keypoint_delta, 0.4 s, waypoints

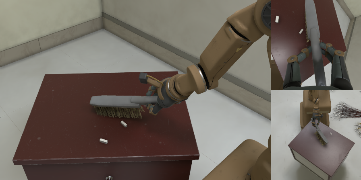R 41 508 599, -42 73 54, 26 -47 84, 16, tips 0 -15 122, 10 15 123, -10 15 123. Camera 609, 0 62 79, 100 1 0

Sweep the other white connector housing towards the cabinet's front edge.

R498505496517495521514509495t500523489i500481491m500481492
